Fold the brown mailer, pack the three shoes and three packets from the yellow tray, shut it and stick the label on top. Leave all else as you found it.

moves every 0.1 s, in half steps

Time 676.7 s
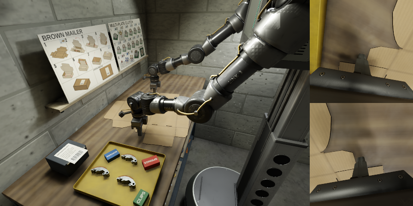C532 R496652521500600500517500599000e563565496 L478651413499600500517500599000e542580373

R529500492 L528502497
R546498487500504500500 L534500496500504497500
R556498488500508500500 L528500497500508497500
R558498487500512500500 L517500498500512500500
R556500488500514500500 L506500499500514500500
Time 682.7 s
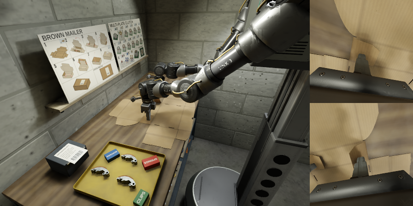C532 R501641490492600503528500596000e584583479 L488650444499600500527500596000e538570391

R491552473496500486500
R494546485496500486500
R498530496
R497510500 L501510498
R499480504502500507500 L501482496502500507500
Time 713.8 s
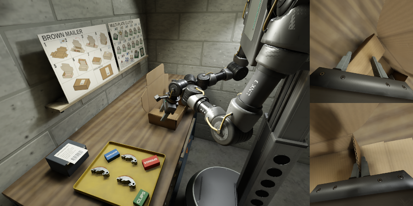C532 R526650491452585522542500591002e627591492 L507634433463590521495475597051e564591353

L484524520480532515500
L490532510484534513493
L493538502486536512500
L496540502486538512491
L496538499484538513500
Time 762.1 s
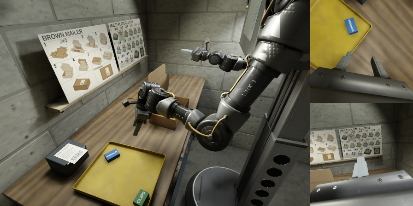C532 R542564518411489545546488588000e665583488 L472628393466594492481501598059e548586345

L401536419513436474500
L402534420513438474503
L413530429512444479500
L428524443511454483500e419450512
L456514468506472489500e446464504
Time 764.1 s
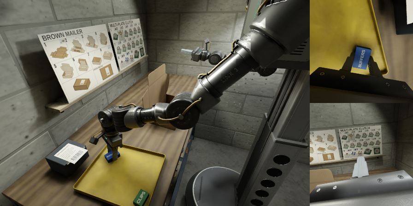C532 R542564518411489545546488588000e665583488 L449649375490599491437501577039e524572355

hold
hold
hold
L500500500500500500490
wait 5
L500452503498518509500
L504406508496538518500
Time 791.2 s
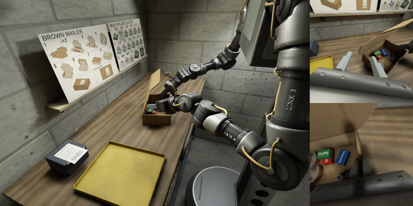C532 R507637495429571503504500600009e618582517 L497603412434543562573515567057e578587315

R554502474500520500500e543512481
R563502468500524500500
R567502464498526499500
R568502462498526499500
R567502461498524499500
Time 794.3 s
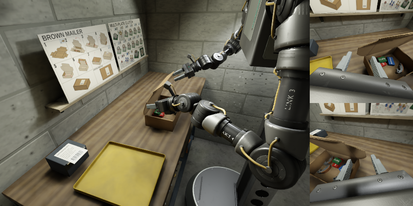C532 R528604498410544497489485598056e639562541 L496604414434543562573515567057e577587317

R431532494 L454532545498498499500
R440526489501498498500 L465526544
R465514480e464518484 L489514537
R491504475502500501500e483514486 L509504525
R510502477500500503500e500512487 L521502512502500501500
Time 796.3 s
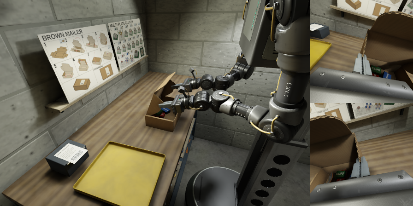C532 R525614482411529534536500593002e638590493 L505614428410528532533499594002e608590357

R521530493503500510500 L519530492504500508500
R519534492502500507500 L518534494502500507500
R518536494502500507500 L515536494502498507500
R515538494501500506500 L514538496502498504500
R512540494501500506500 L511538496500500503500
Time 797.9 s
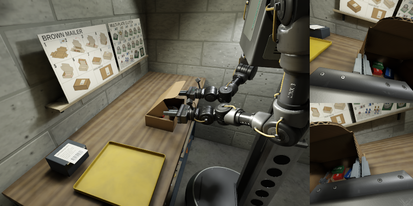C532 R531623480407514535536500593012e641590489 L511623425407515534534499594002e609590354

hold
R500502500
R516500492498496496500
R559498477497484495500
R589490484495476491492
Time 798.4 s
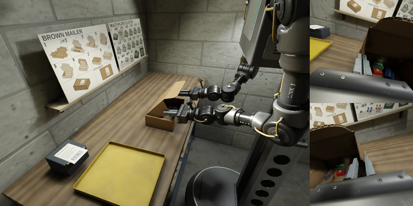C532 R534622478406516532532501595020e644589491 L511623425407515534534499594002e609590354

R587482528489476479500
R550470575483486464488e544436639
R499456596483500451500e497446627
R458448586485510445494
R430440572489514443500
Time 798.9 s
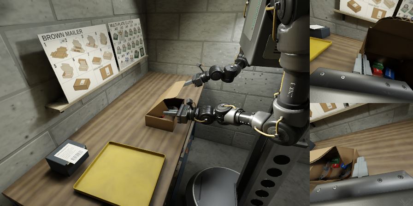C532 R542614494416550522527504596000e651578517 L511623426407515533534499594002e609590354

R428446553491514447500 L497504500498500499500
R438460527493510461500
R453480504494506472500 L497504500
R461488495495504481500e401516478
R461488487495502481500e357488520
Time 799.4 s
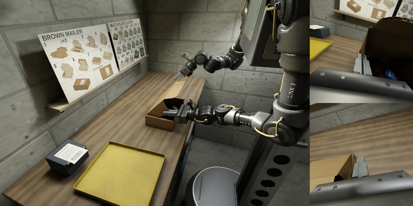C532 R529606498434572523534501594000e628582516 L511623425407515534534499594002e609590354

R458488485494502482500e325436576
R446494478493502477500e333426567
R428500461490504467500e363464499
R427510427487502462500e401514425
R441524403486500463500e429534390
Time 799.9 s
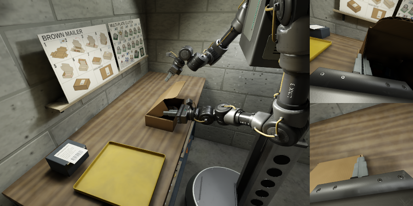C532 R515606487453587517535500594000e594575520 L511623426407515534534499594002e609590354

R464536400489500471500e450530395
R482538417492500478500
R496534446496500486500
R512530471
R518522486
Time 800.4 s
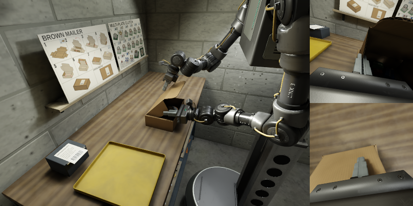C532 R513614472465593513535500594000e587580502 L510623425407515534534499594002e609590354

hold
hold
hold
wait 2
R497502500
hold
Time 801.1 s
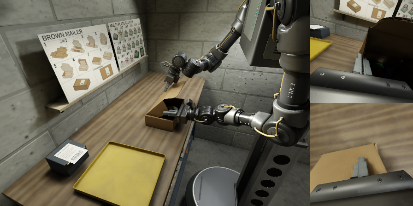C532 R514615472465593513535500594000e588580502 L510623425407515534534499594002e609590354

hold
hold
R500502503
R502502501 L497504500498498499518
hold
hold
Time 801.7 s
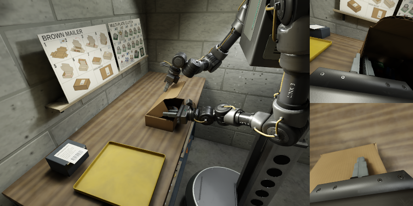C532 R514615472465593513535500594000e589580502 L510624425407515533534499594017e609590354

R500502500 L499500502
L508498496501502498500
L543492481501514498500
L584486464501526498500
L608474460502536497500
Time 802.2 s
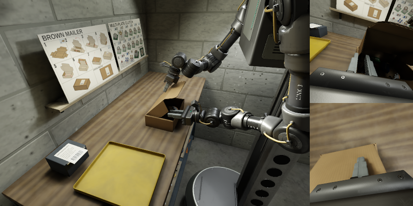C532 R513615472465593513535500594000e589580502 L520622422411517543543498590020e612589345

L605460473504540495490
L586432504505542491500
L564406535503540487485
L537388563501530486500
L520384574500520487500
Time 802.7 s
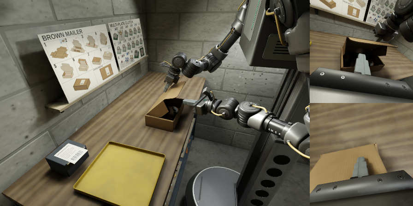C532 R513615472465593513535500594000e589580502 L536606425428522566566492575000e616584324

L499404578501510493500
L483436576
L470482568502502504500
L464520553502502507500
L475542529
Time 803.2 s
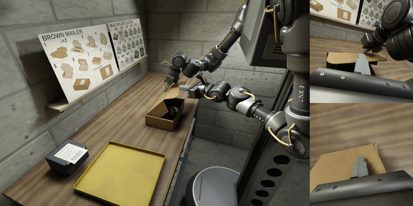C532 R514615472465593513535500594000e589580502 L531595443432522570570491571000e612588339

L493542509503500502500
L504542498502500501500
L504542498
R502500501 L499542502
R502504501 L495542503
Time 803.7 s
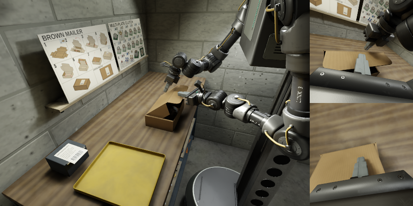C532 R514615472465593513535500594000e589581502 L531605443431520570570491571000e609589339

R504506498 L492544501
R507508498 L492546501
R509510495 L489550501
R510512497 L486548504
R508516496 L483546505
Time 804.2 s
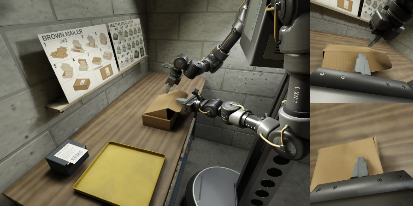C532 R516617471465593513535500594000e590581501 L529615444432520570570491571000e606590340

R510516497 L486544504
R511518496 L495542503
R512520494 L503540500
R512522494 L507538498
R510520497 L507532498
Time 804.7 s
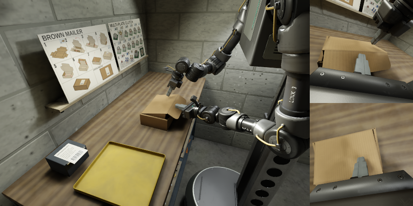C532 R518622470465593513535500594000e594584499 L529625444431520570570491571000e604591342

R508518499 L507528498
R506518499 L510522497
R504518498 L514512496
R505518497 L518502494
R502512497 Le503500490
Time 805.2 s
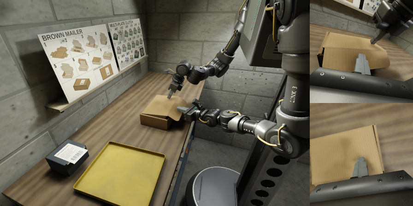C532 R520626469465593513535500594000e598586495 L532628443431521570570491571000e605590342

L507498498
hold
hold
hold
R468476498497502495528
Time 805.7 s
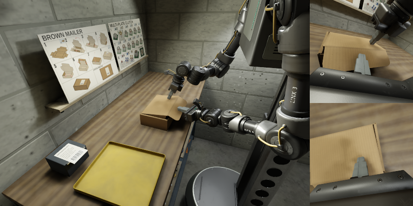C532 R520627469465593513535500594000e599587494 L532628443432521570570491571000e605590341

R432456495496502489540
R395458494494502485540
R386484496494502485540
R381500496496502486540
R391504496496500489533
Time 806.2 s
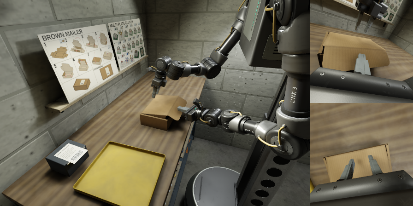C532 R495621469476597509537500593049e580581478 L532628443432521570570491571000e605590341

R428502497498498493500
R467502500e484488482
R495500503500500500500e513508513
Re519512518
R502500501
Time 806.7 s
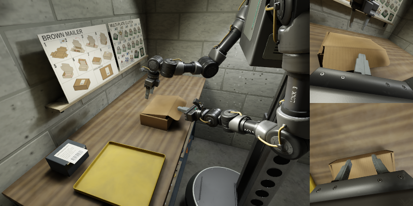C532 R489621469479597508536500593060e574578472 L532628443431521570570491571000e605590341

Re514510511
hold
Re514508511
R497504500500500500509 L502498497
R477530500498500493500 L519492492498498499500
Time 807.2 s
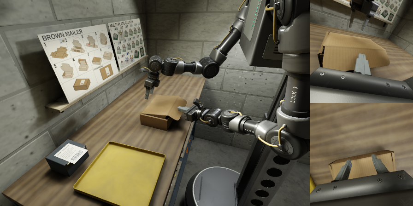C532 R488622468479597508536500593064e576579475 L532628442431521570570491571000e605590341

R457556494494500488500 L538484484497494495500
R462570490493500487500e446464478 L549474480495490493500
R485564490495500491500e469476488 L545466482493490492500
R511544493e498500496 L540456488493488492500
R522524492498500499500 L535452494492488491500
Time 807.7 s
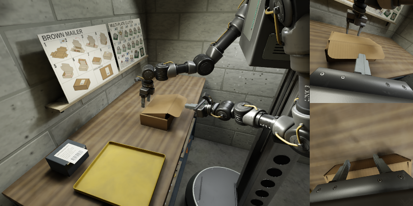C532 R484635466487599505536500593069e567573470 L542620439428528563563490577000e618586339

L520468498495490493500
R508502496 L507484498
hold
R498502499
hold
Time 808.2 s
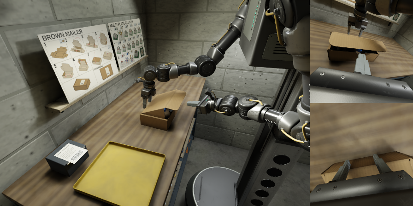C532 R485636466487599505536500593069e569575470 L544617438427531560561490579000e623584341

hold
hold
R502498501 L503498502
hold
hold
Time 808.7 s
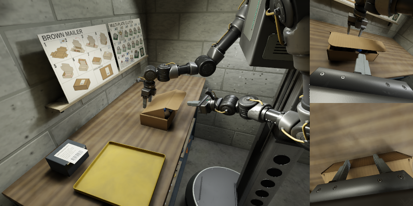C532 R485636466487599504536500593069e570575470 L544617438426531560561491579000e623584341

hold
L483496512496490502500
L467494520495480503500
L463496524495482503500
L470504519
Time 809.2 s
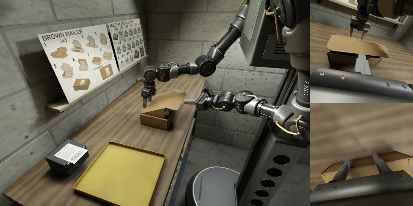C532 R485636466487599504536501593069e570575470 L539616442421531552553494584000e624584350

L476512511
L479520507
L479524507
L477526510
L472522513502500501500
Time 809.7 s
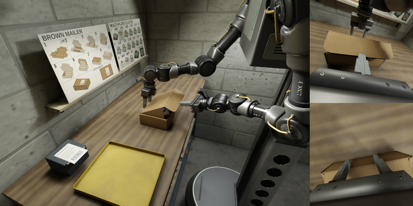C532 R485636466487599505537500593070e570575470 L534621444421531552553494585000e619586354

L466520514502500504500
L463516514502500504500
L460510515502500507500
L458506515502500507500
L458504515504502508500
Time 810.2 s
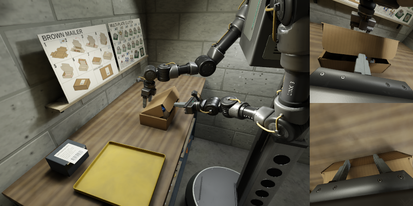C532 R485636466487599504537501593070e570575470 L526624447419527553553495584000e612588357

L458502515504502508500
L459500513504500511500
L458496515504500511500
L459496513503500510500
L460494515502500507500e459508511
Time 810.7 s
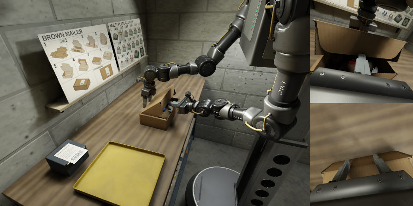C532 R485636466487599504537501593069e570575470 L517624451418518554555497584000e604590361

L464492513e463506509
L477494507e473504505
L492498501
L521506489500500497500
L549510477498500496500
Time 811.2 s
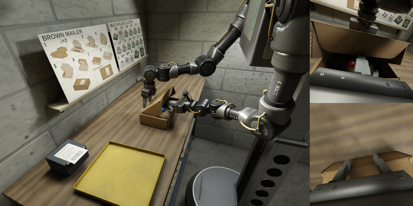C532 R485636466487599504537501593070e570575470 L515623452418517554555497584000e600591362

L572508470496500492500
L579494468496498492500
L576470471496498492500
L565450475498500493500
L542458485
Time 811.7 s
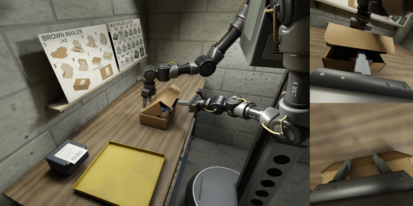C532 R485636466487599504537501593070e570575470 L533618445419525553554495584000e615588353

L518480494
hold
hold
hold
L500498500
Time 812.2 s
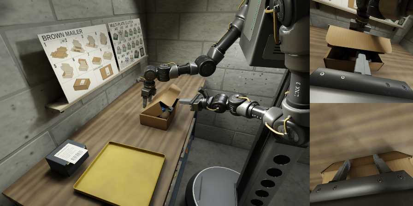C532 R485636466487599504537501593070e570575470 L534617444419525553554495584000e617587352

L500494500
L494468501500500503500
L489442504502500504500
L474440510503500505500
L459460516503500505500
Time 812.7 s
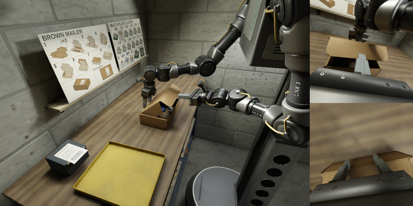C532 R485636466487599505537500593069e570575470 L531608445419522554554496584000e617587353

L454488517502500507500
L463512514502500507500
L478528508502500507500
L489534504
L494538501
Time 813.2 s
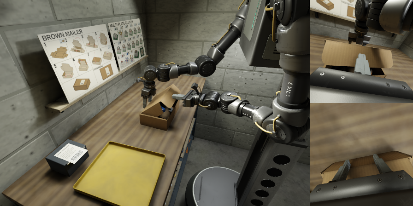C532 R485636466487599505536500593069e570575470 L524612448418517554554497584000e610589356

L493540502
L489540504
L488536503
L490532503
L493528502
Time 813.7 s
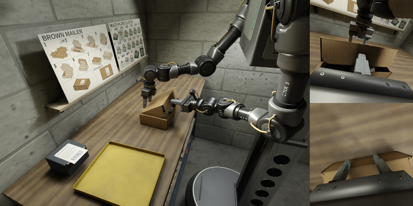C532 R485636466487599504537500593070e570575470 L522620449418517554555497584000e607590357

L496526502
L498524499
L501526498
L504528498
L505530497
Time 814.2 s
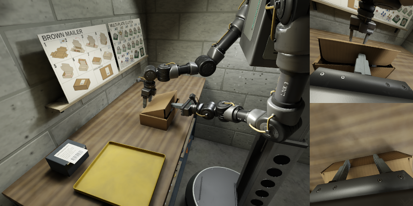C532 R485636466487599505537500593070e570575470 L523626449418517554555497584000e606590359

L505528497
L504520498
hold
hold
hold
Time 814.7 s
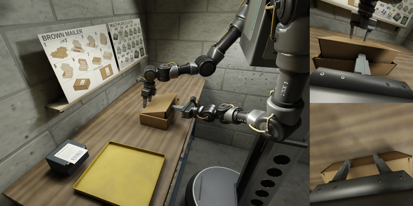C532 R485636466487599505537500593069e570575470 L524629448418517554555497584000e606590359

R502462507510490520482
R507424511518478542466
R535418507517470559500
R566440501505466565465
R591458498498462567500
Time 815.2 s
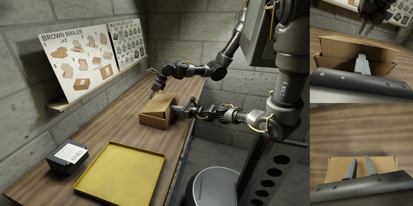C532 R491623467455589508520502598025e590586481 L523630448418517554554497584000e606590359

R598460498496460566483
R601466495499456556500e682522550
R600474492501450541493e648500568 L501498496500500500510
R598486486505442517500e584480600 L517492465489502507507
R599502484511436493500 L534484425476502514506
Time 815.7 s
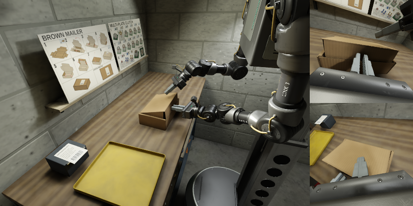C532 R514616466426565484481503598000e628591495 L524629447418517554555499584010e607590357

R578526488511450486500 L521474389470502519500
R547548492507474491500 L485468376470502519505e497496381
R523560490 L454464374471504521500
R512560494 L441466375470504519504
R507552498 L429470386471502521500
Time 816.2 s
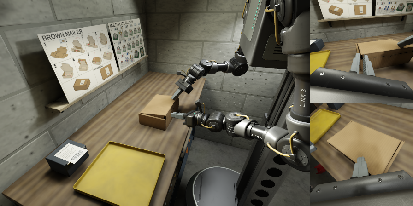C532 R526627463435571472460500592000e632588503 L519621416416518552555531578012e606589330

R506546499 L415474398471502521500
R502534501 L401480412471502521500
R502524501 L388484419470502519505
R497512500 L384488424470502519500
L383490426470502519503
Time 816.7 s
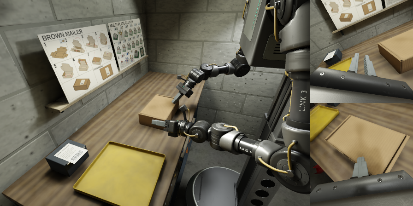C532 R526632464435570472460500592000e634588501 L498617397415516550550555567017e590586313

L383492426470502519500
L382492427471502518503
L383498426464502517500
L381506424452502516500
L381514424444502517500
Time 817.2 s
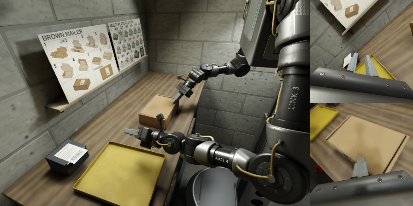C532 R526632464435570472460500592000e634588501 L470616379413517546540579546023e570581304

L381514424442502515505
L384518424442502515500e413466488
L384516424442502515500
L393514429446500514500
L406512439453500511500
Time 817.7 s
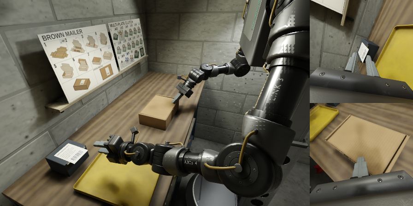C532 R526632464435571472460500592000e634588501 L442620361411525538528596504028e550574303

L438508459469500506500
L469504481485500503503
hold
hold
hold
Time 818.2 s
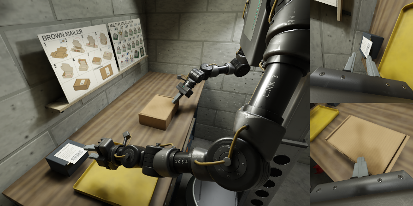C532 R526632464435570472460500592000e634588501 L434620356410527534525596490031e544572304

L500502500
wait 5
L497502500
L494502501
hold
hold
hold
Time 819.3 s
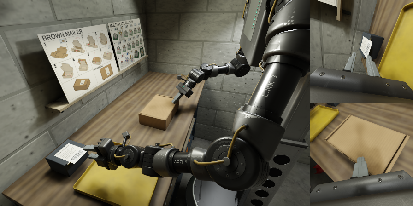C532 R526632464435570472460500592000e634588501 L434621356410527534525596490031e544572304

L478526508
L456548517
L440556524
L437546525
L445532521
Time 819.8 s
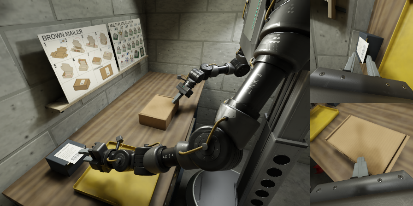C532 R526632464435571472460500592000e634588501 L424629360410527534525596490031e536574319

L455520518
L471510511
L486504504
hold
L500500497500502500469
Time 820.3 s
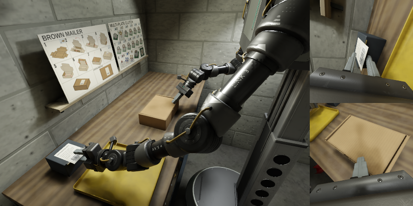C532 R526632464435570472460500592000e634588501 L418632362410527534525596490031e529573328

hold
hold
L499502502
hold
hold
